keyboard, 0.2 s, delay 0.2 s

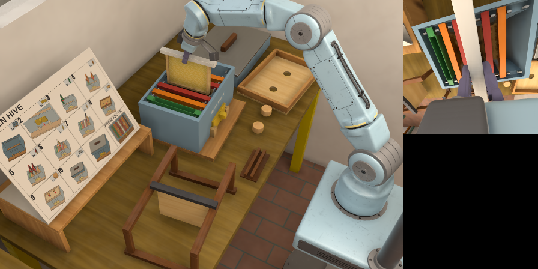R -51 848 1164, -26 96 12, 42 0 91, 19. Camera 1125, 0 72 70, 100 0 0

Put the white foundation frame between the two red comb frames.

> f32 x5
